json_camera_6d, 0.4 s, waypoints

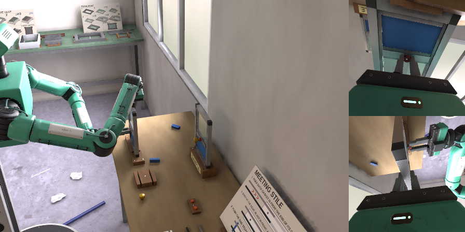R -226 -51 2005, -11 55 83, -97 14 -22, 19. L -261 82 2092, 96 -14 22, -26 -49 83, 17. Base. Camera 1253, -1 -87 -50
{"right": {"position": [-0.226, -0.051, 2.005], "rotation": [0.237, 0.824, -0.515, -0.965, 0.140, -0.221], "gripper": 0.019}, "left": {"position": [-0.261, 0.082, 2.092], "rotation": [0.008, 0.862, 0.507, -0.265, -0.487, 0.833], "gripper": 0.017}, "base": [0.000, 0.000, 0.000]}

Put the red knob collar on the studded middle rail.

{"right": {"position": [-0.225, -0.051, 2.005], "rotation": [0.237, 0.824, -0.515, -0.965, 0.139, -0.222], "gripper": 0.000}, "left": {"position": [-0.257, 0.082, 2.094], "rotation": [0.010, 0.861, 0.509, -0.264, -0.489, 0.832], "gripper": 0.000}, "base": [0.000, 0.000, 0.000]}
